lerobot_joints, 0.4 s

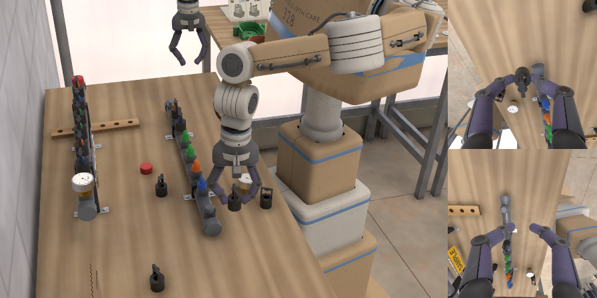R joints 120 43 -114 135 -73 13 14, 291 -270 181, 0 0 -100, -97 25 0, 24, tips 0 -21 146, 0 20 147. L joints 104 28 -117 84 -71 14 -60, 445 274 121, 0 0 -100, 90 -43 0, 23, tips 0 20 146, 0 -20 146. Torso joints 568. Base. Camera 887 1036 840, -40 -73 -56, -88 47 1
{"right_j1.pos": 120.3, "right_j2.pos": 42.7, "right_j3.pos": -113.7, "right_j4.pos": 134.9, "right_j5.pos": -72.8, "right_j6.pos": 13.4, "right_j7.pos": 13.9, "right_grip.pos": 19, "right_thumb_x.pos": 0.0, "right_thumb_y.pos": -20.7, "right_thumb_z.pos": 146.0, "right_index_x.pos": 0.0, "right_index_y.pos": 20.2, "right_index_z.pos": 146.6, "left_j1.pos": 104.1, "left_j2.pos": 27.9, "left_j3.pos": -116.6, "left_j4.pos": 84.1, "left_j5.pos": -71.2, "left_j6.pos": 14.0, "left_j7.pos": -59.6, "left_grip.pos": 19, "left_thumb_x.pos": 0.0, "left_thumb_y.pos": 20.5, "left_thumb_z.pos": 145.8, "left_index_x.pos": 0.0, "left_index_y.pos": -19.5, "left_index_z.pos": 146.4, "t1.pos": 568.2, "forward.pos": 0.0, "left.pos": 0.0, "turn_left.pos": 0.0}

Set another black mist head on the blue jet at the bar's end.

{"right_j1.pos": 120.1, "right_j2.pos": 42.8, "right_j3.pos": -113.8, "right_j4.pos": 135.0, "right_j5.pos": -72.8, "right_j6.pos": 13.1, "right_j7.pos": 13.9, "right_grip.pos": 19, "right_thumb_x.pos": 0.0, "right_thumb_y.pos": -21.3, "right_thumb_z.pos": 146.3, "right_index_x.pos": 0.0, "right_index_y.pos": 19.9, "right_index_z.pos": 146.9, "left_j1.pos": 102.4, "left_j2.pos": 11.9, "left_j3.pos": -114.8, "left_j4.pos": 77.1, "left_j5.pos": -70.2, "left_j6.pos": 16.4, "left_j7.pos": -41.9, "left_grip.pos": 7, "left_thumb_x.pos": 0.0, "left_thumb_y.pos": 3.3, "left_thumb_z.pos": 139.1, "left_index_x.pos": 0.0, "left_index_y.pos": 3.7, "left_index_z.pos": 135.9, "t1.pos": 569.4, "forward.pos": 0.0, "left.pos": 0.0, "turn_left.pos": 0.0}
